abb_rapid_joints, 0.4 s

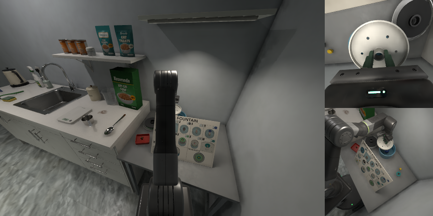R joints -2 51 53 0 75 18, 704 -41 184, 0 0 -100, 27 96 0, 29. Torso joints 460. Base. Camera -79 4 720, 82 4 -57, 5 -100 0
MoveAbsJ [-2.2,51.2,53.4,0.1,75.1,18.1], vmax, fine, tool0;
g_MoveTo 29.3;
Set_torso [459.9];
Set_base [0.0,0.0,0.0];

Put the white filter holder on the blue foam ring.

MoveAbsJ [1.8,53.5,51.5,-0.1,74.7,14.1], vmax, fine, tool0;
g_MoveTo 0.0;
Set_base [0.1,-0.1,0.0];
